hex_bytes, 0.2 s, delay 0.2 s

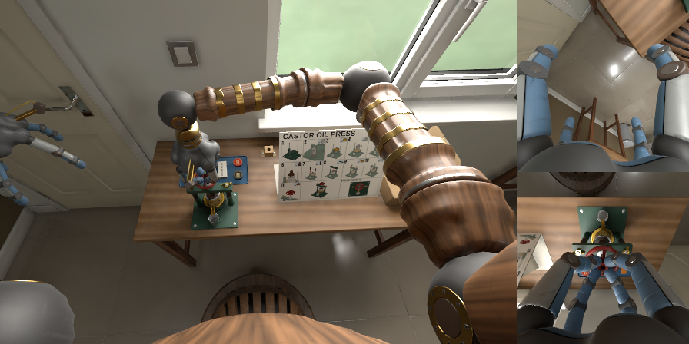R -171 616 377, 0 100 3, -74 -3 67, 15, tips 0 -17 178, 18 0 178, 0 18 179, -18 0 179. L -628 539 363, 0 100 0, 100 0 5, 195, tips 0 110 179, 110 0 179, 0 -110 179, -110 0 179. Base. Camera 854, 0 84 54, 100 0 0

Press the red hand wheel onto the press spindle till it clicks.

7F47F6807800800800FF8800800800800800800800800800800800800800800800800800800000800800800800800800800800800800800800800800800
